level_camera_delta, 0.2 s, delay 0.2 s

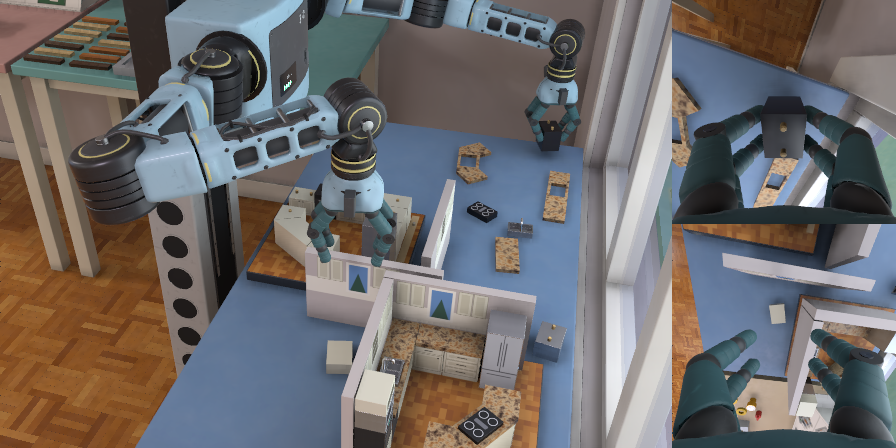R 21 667 860, 0 100 0, 99 0 -12, 56, tips 19 -36 131, 19 36 131, -19 36 131, -19 -36 131. L 478 836 1504, -1 100 0, 100 1 3, 34, tips 19 25 130, 19 -25 131, -19 -25 131, -19 25 131. Base. Camera 894, 0 59 81, 100 0 0

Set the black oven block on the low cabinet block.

R497499501500500500501t500500500i500500500m500500500r500499500 L498498501500500500485t500480493i500530487m500529488r500471488 B433480499
